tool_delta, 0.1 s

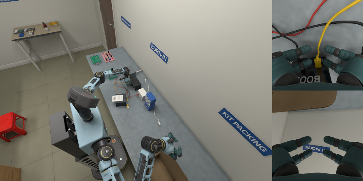R 258 753 191, 81 58 11, -23 14 96, 25, tips 19 -20 109, 19 20 109, -19 20 109, -19 -20 109. L -82 1116 1004, 3 100 2, -37 -1 93, 26, tips 19 21 110, 19 -21 109, -19 -21 109, -19 21 109. Base. Camera 1146, 2 78 63, 100 -2 0

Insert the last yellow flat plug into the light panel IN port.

R500500500500500500501t500500499i500500500m500500500r500500500 L506498459497493507501t500500500i500500500m500500500r500500500 B500500500
